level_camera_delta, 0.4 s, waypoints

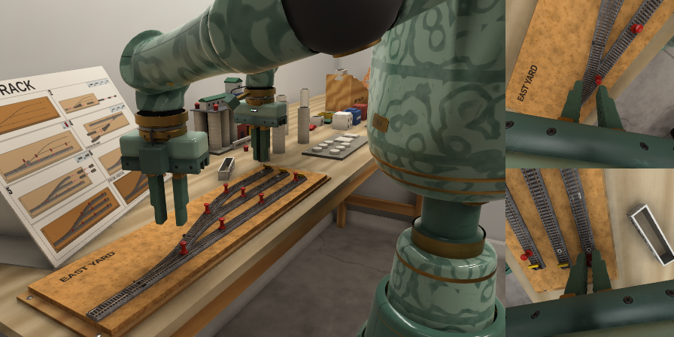R 11 270 913, -1 100 0, -84 0 54, 9. L -125 250 550, 0 100 0, 97 0 -23, 21. Base. Camera 318, -1 31 95, 100 3 0

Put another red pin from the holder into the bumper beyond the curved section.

R502506499500500500491 B500500500
